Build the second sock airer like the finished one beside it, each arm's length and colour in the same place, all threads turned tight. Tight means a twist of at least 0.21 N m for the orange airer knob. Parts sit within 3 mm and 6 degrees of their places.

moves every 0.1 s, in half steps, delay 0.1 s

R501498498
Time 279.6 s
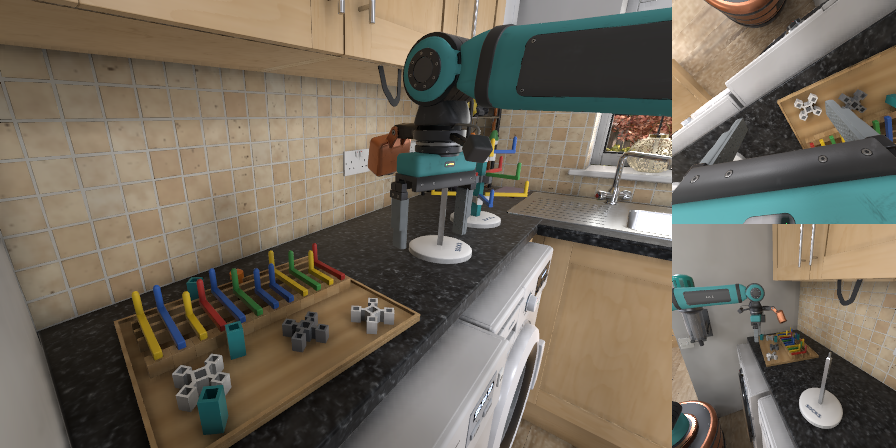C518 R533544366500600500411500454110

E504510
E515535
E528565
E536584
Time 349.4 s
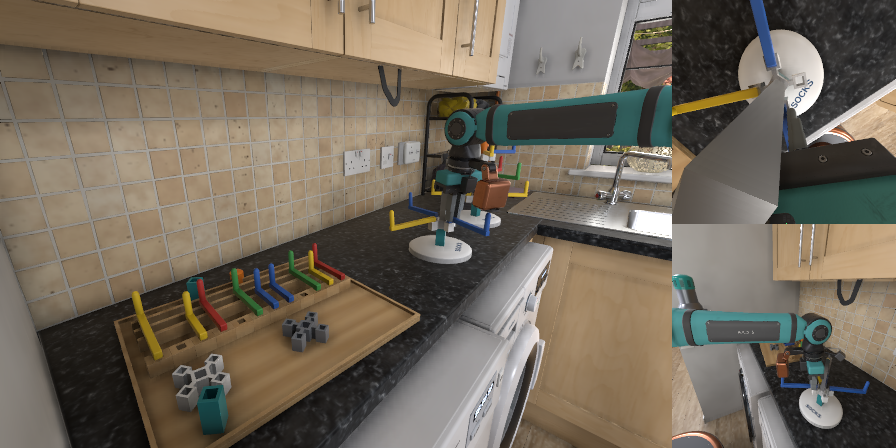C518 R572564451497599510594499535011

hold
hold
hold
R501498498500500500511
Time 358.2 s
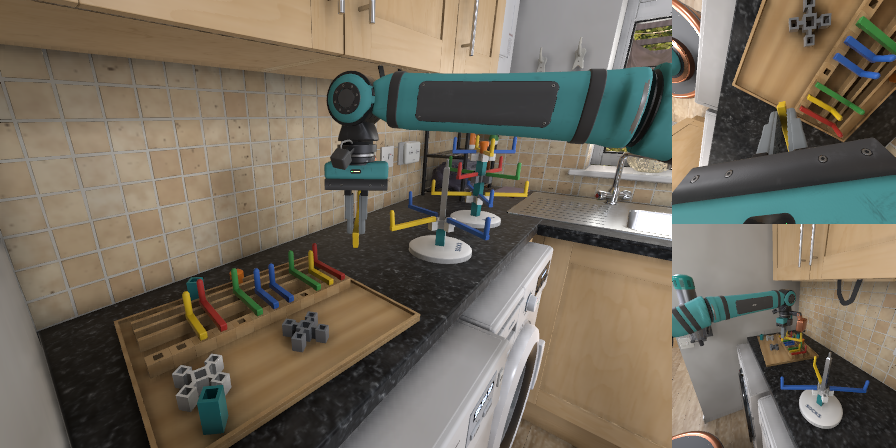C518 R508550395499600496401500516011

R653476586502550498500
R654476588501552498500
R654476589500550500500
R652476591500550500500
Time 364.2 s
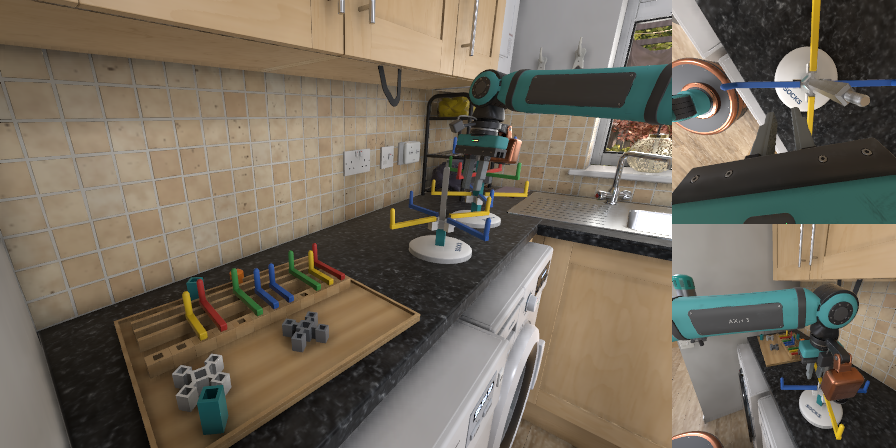C518 R581542448486599492443499582025

R410500360515434484500
R400510364520432486505
R392516369521432487500
R388520374522430489500
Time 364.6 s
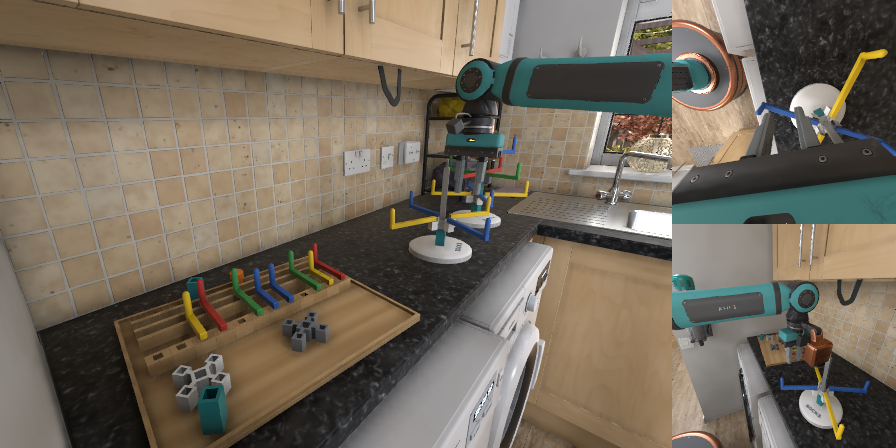C518 R569541427497600496419500558030

R382520377521426492500
R380520379522424494504
R378520381520422497500
R376520381521420501500
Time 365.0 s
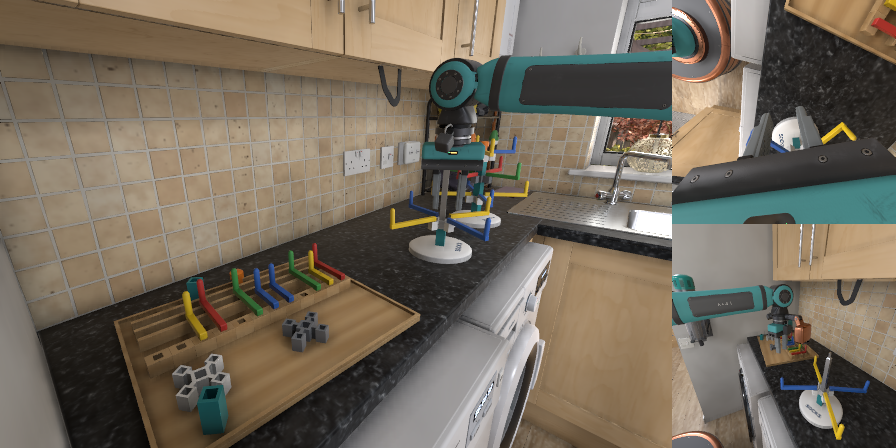C518 R551545408502600507403500523034

R373522383521420503500
R370522384520420506505
R368522383519422508500
R369522383518422510500
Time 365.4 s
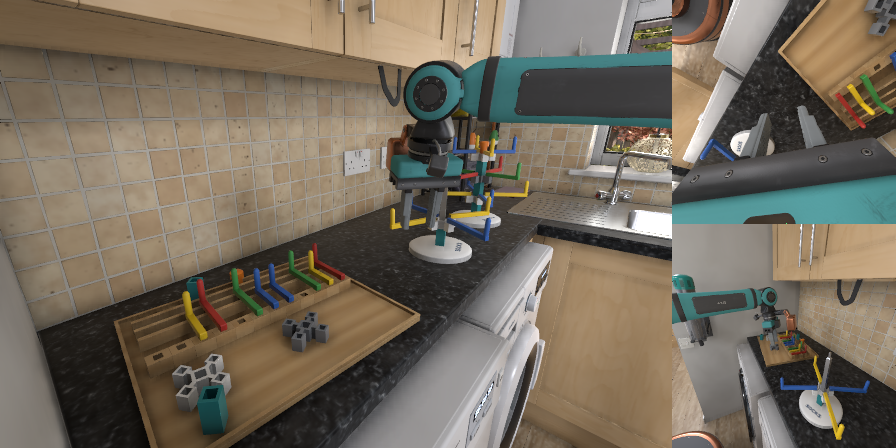C518 R531548390497598519402500480039

R367522382519422512500
R366522383518422514500
R365524382516422516500
R364524380513424517500
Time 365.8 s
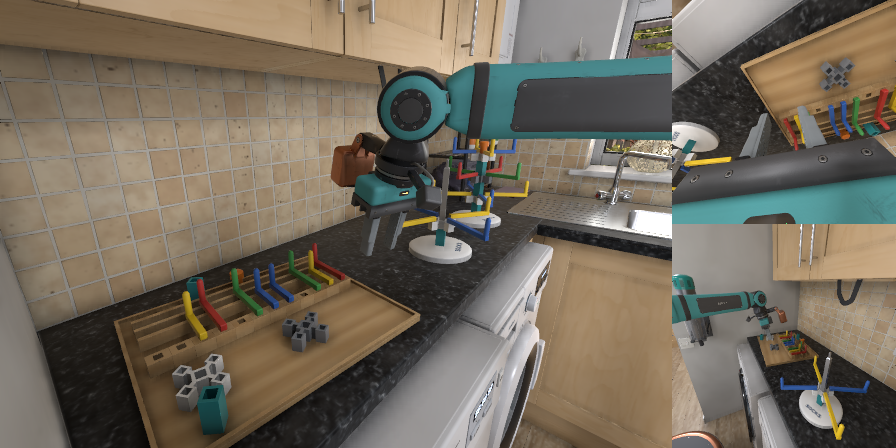C518 R511552372483595525419501442039

R364524379512424519500
R364522378510424520500
R364522377508422521500
R366522377506424522500
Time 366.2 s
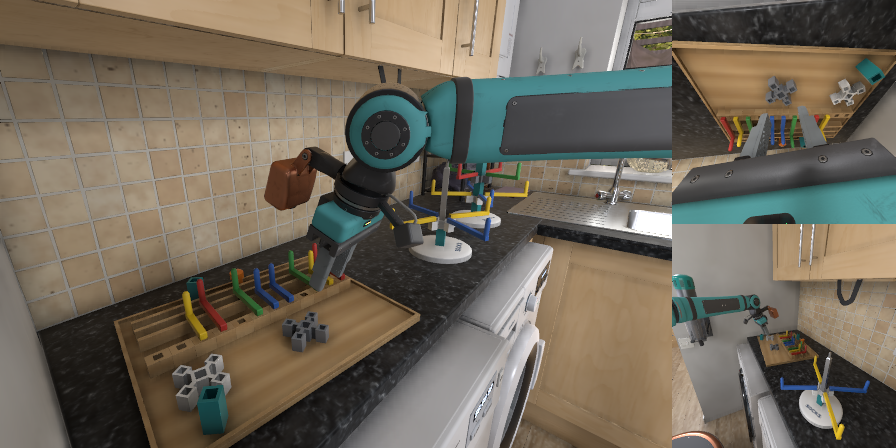C518 R490556354466592521449501414039

R369522378504426522500
R381526384501432521500
R395530399500440518500
R419540420498454516500
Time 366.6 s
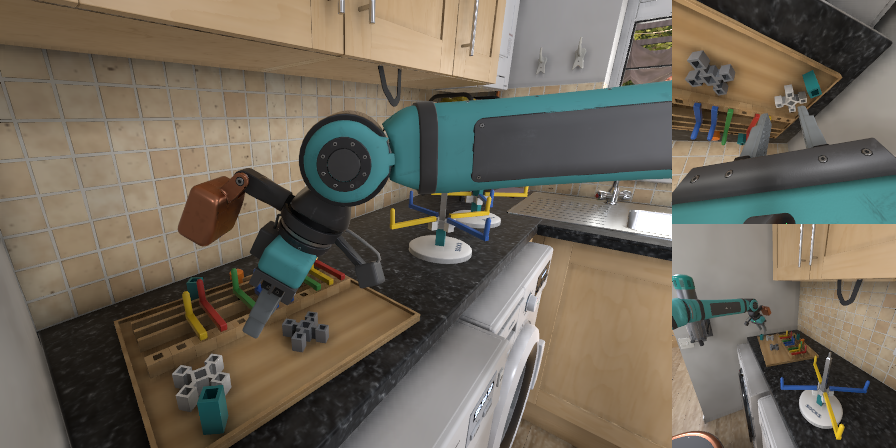C518 R469560335451587507487501401039

R445550447499468512500
R468550470498482508500
R485544487
R494530496
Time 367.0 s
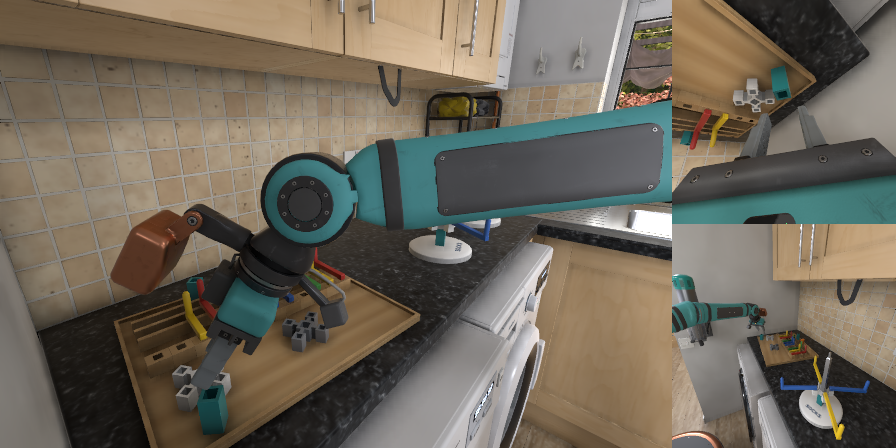C518 R459567324445583496508501400039

hold
hold
hold
hold
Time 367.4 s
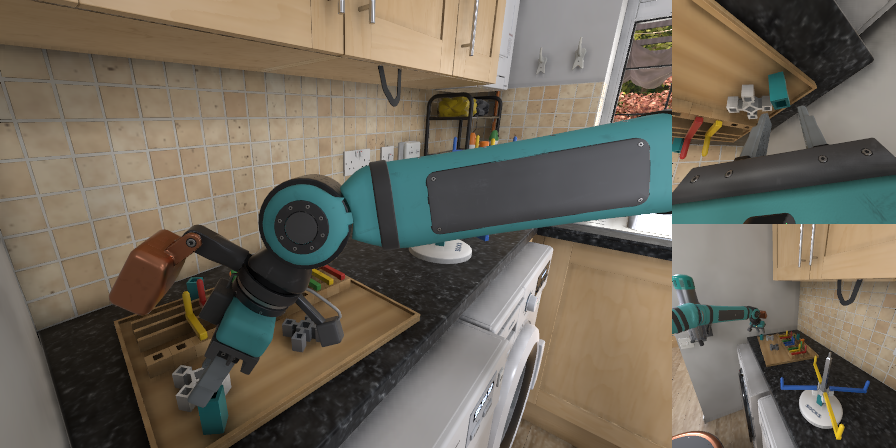C518 R458571324444583495509500400039

hold
hold
hold
R504496500
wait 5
R502506500500498500500
R500514500
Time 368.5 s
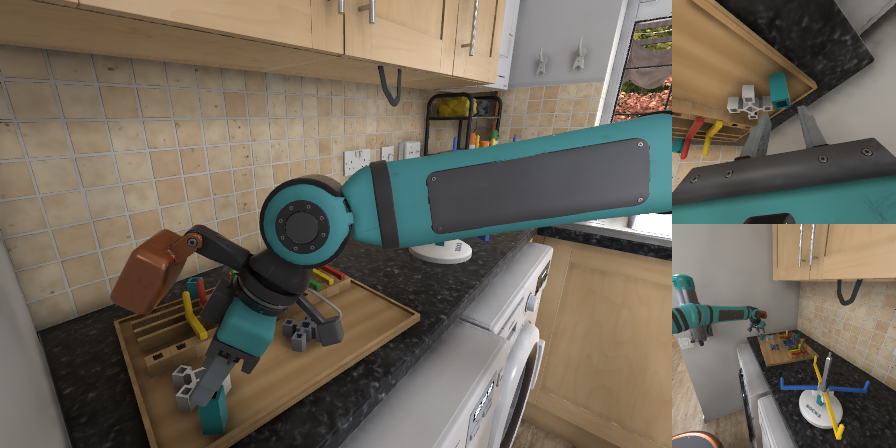C518 R458571324444583495509500400039

R500528500
R500536500
R502538500
R504532500
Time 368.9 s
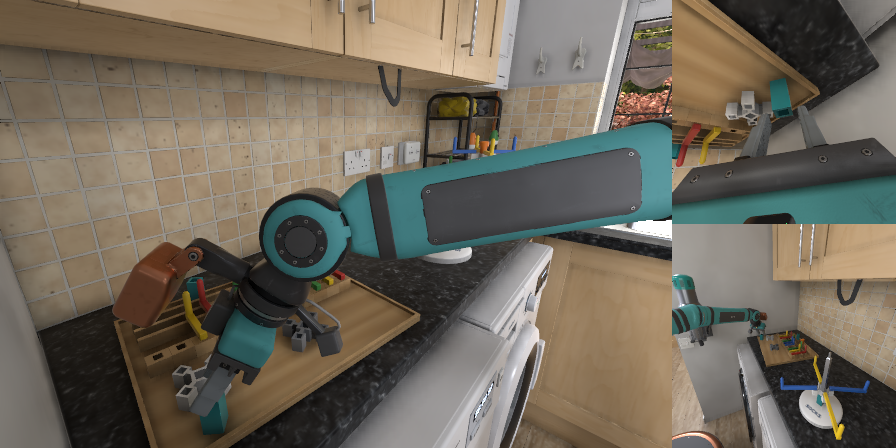C518 R457576324445583494510500401039

R504520498
hold
hold
R502498500500500500461
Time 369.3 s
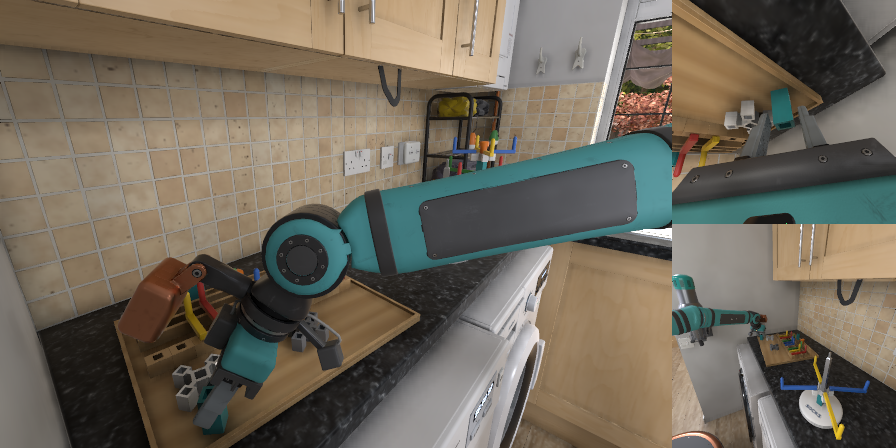C518 R457580324445583494510500401039

hold
hold
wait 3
R502484498
R504470500
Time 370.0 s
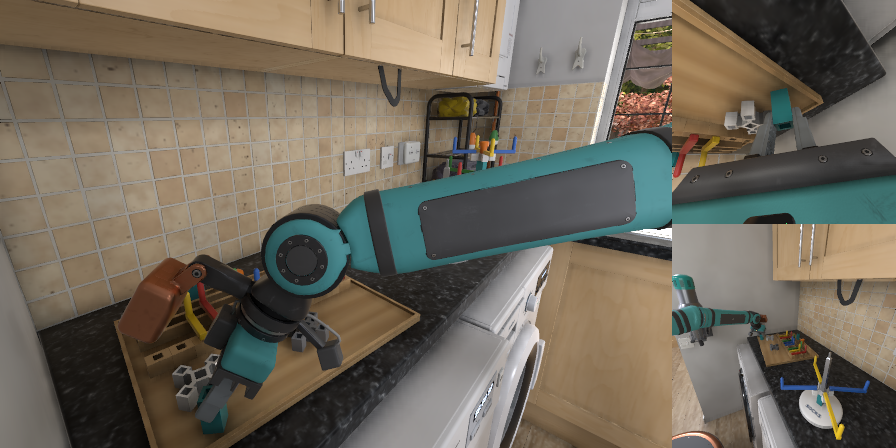C518 R457580324445583494510500401023

R513448511
R527430527500502500500
R551418555500506502500
R572414582500510502500
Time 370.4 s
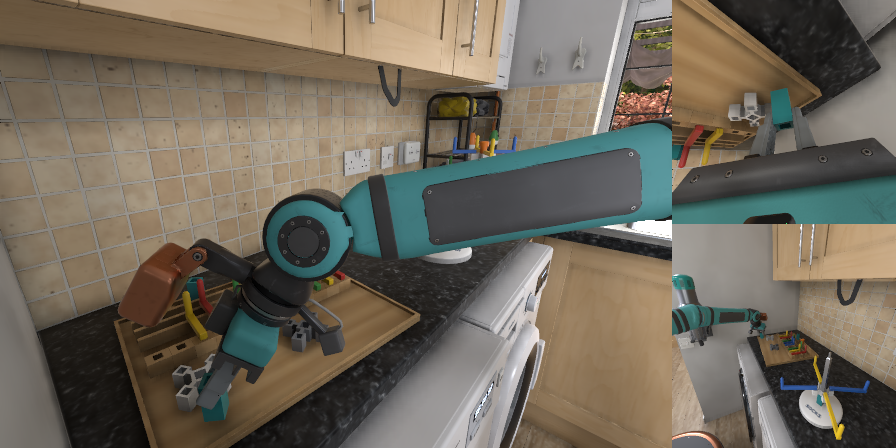C518 R459574326445583494510500400023

R589418603500512500500
R599422616502512500500
R603426622502514500500
R604430625502514500500
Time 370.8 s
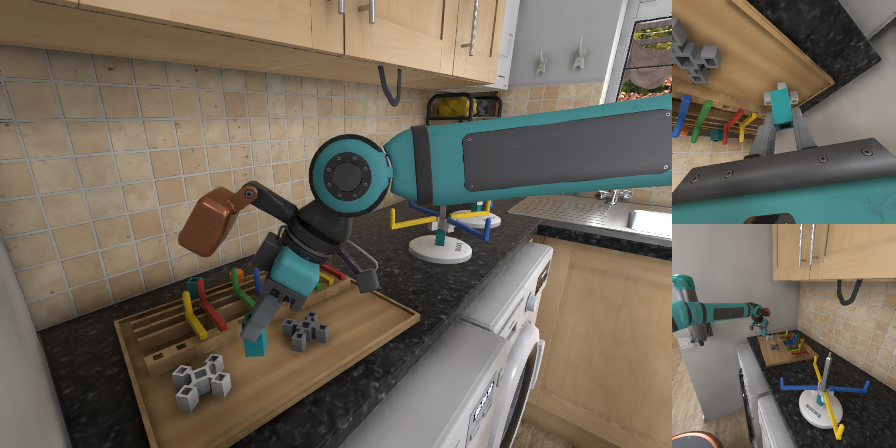C518 R470561340444583497505499400023

R604430627500514500500
R605432627500514498500
R605434629500516498500
R605434629502516500500
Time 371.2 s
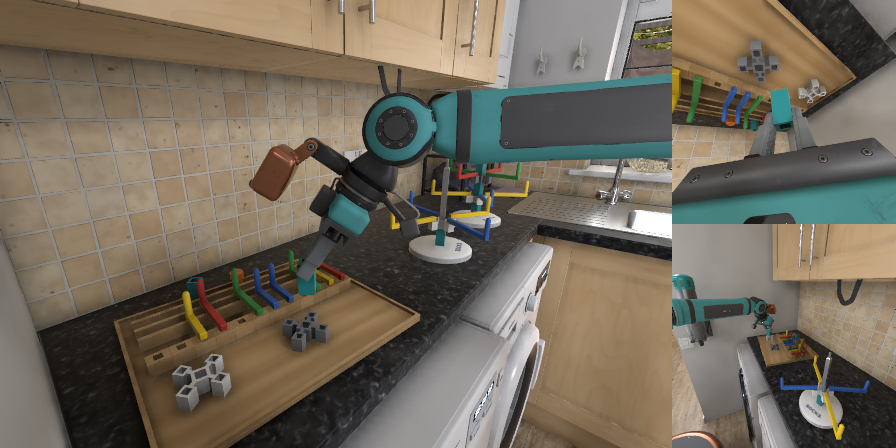C518 R486551359444583501497499400023

R606436629502516500500
R607436629502514500500
R608436629502514500500
R606436629500514500500
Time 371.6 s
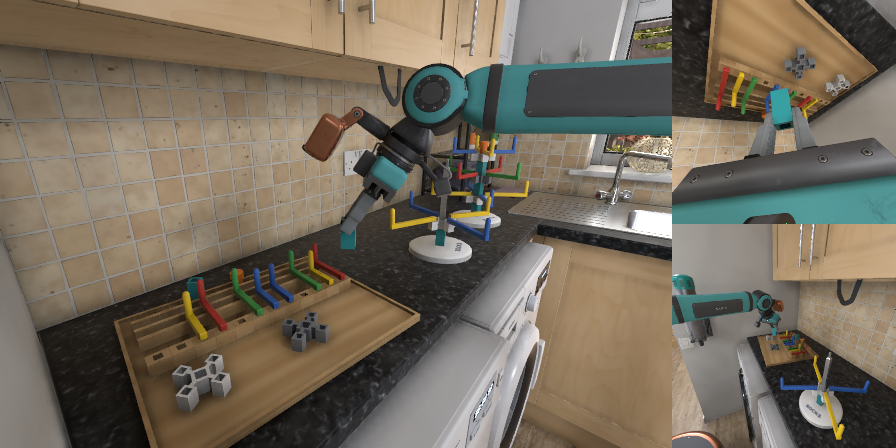C518 R502541379444583506489499401023

R607436630502516500500
R606436630502516498500
R607436630502516498500
R608436630500516498500
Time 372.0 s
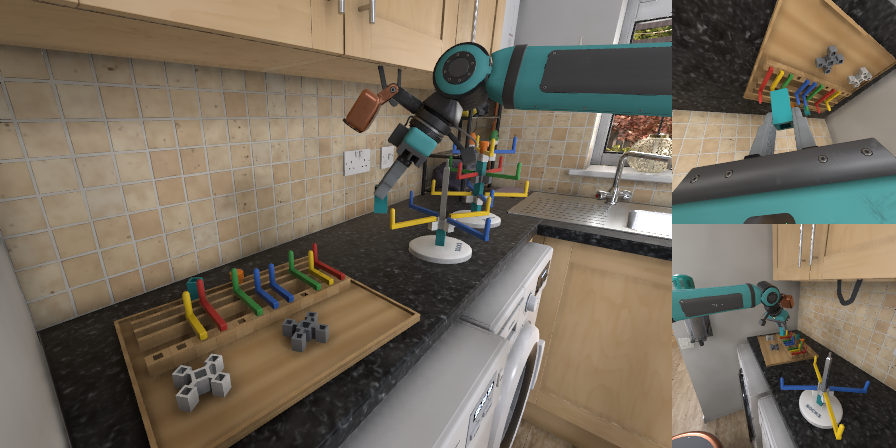C518 R518532399445583510482499402023

R607438631500516500500
R606438630500514500500
R607440632502514500500
R608440630502514499500
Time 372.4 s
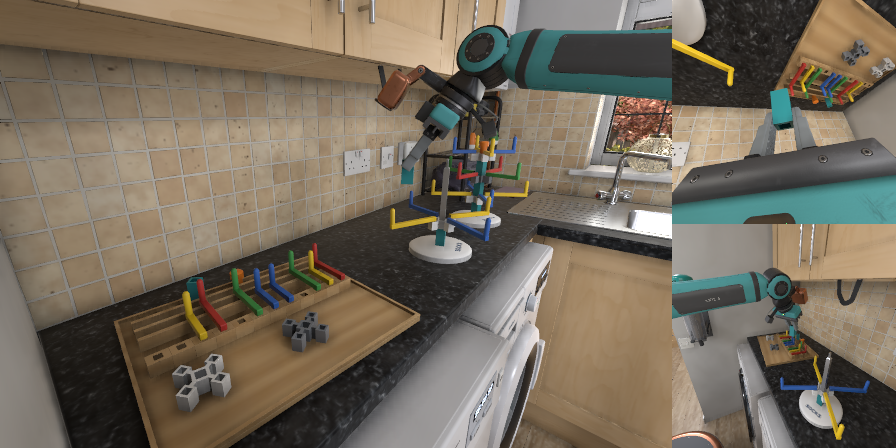C518 R534522419446583514474499403023

R607442632502516499500
R607442630502516499500
R600448625502514499500
R594454615500514500500
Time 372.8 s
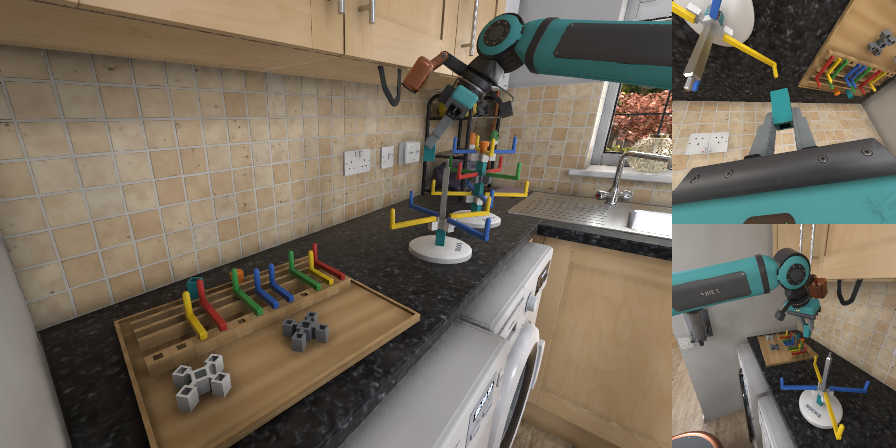C518 R550514440447583518467499406023

R580470600500512500500
R566488581499510498500
R547512556
R530530535502504499500
